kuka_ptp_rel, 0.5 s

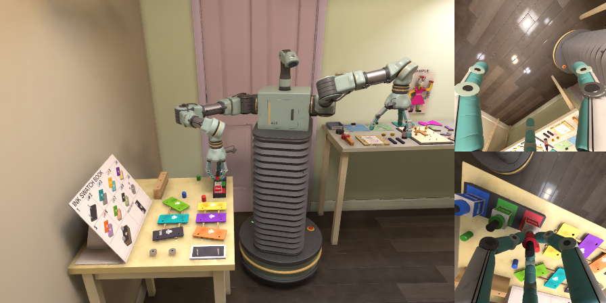R joints 91 50 -91 107 -125 109 -166, 481 -262 102, 0 0 -100, 99 13 0, 19, tips 0 -18 146, 15 8 146, -15 8 146. L joints 115 -6 75 98 16 129 126, 361 477 336, 0 0 -100, 0 -100 0, 142, tips 0 82 147, 71 -41 147, -71 -41 147. Torso joints 313. Base. Camera 1708 129 777, -89 -25 -39, -25 97 -4

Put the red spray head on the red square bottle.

R: PTP_REL {A1 -2.50, A2 -0.16, A3 0.54, A4 -0.40, A5 -1.28, A6 -1.04, A7 7.07}
R: GRIP(3.9)
L: PTP_REL {A1 -0.03, A2 -0.01, A3 0.01, A4 -0.05, A5 0.01, A6 0.03, A7 0.05}
